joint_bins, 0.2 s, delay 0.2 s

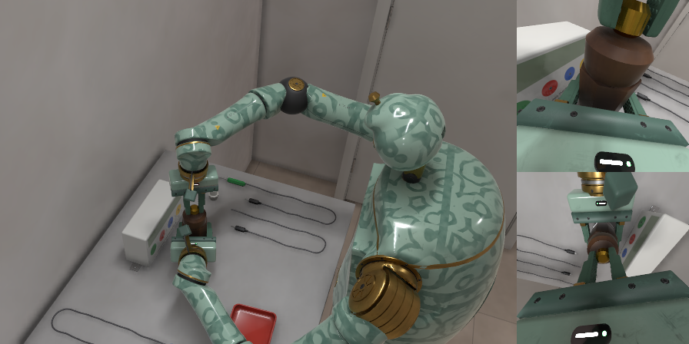R joints 108 4 -102 67 -106 101 -92, 534 3 173, 1 0 -100, 85 53 0, 22. L joints 39 22 -44 89 -102 44 -65, 542 -16 74, 34 -90 -26, -94 -35 0, 62. Torso joints 347. Base. Camera 155 862 1199, 18 -70 -69, -95 -31 6

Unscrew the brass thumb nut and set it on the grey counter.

131 127 123 128 134 125 44 0 128 128 128 128 128 128 128 121 128 128 128 128
